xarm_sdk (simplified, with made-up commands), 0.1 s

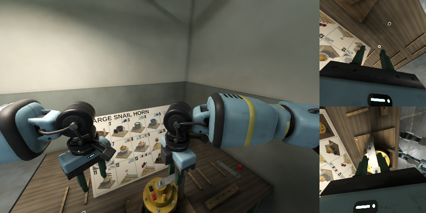R 486 -49 137, 1 0 -100, -90 -44 -1, 30. L 467 199 142, 0 1 -100, -80 60 0, 44. Base. Camera 218 0 471, 94 0 -34, 0 -100 0
right.set_servo_cartesian([486.0, -48.9, 136.6, -179.6, 0.0, -64.0])
right.set_gripper_position(230)
left.set_servo_cartesian([466.7, 199.1, 142.0, 179.8, 0.3, -127.0])
left.set_gripper_position(337)
base.move(0.0, 0.0, 0.0)

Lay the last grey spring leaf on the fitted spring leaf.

right.set_servo_cartesian([489.0, -53.9, 156.6, -179.6, 0.0, -62.0])
right.set_gripper_position(277)
left.set_servo_cartesian([467.0, 198.7, 142.0, 179.7, 0.3, -127.0])
base.move(0.1, -0.1, 0.0)
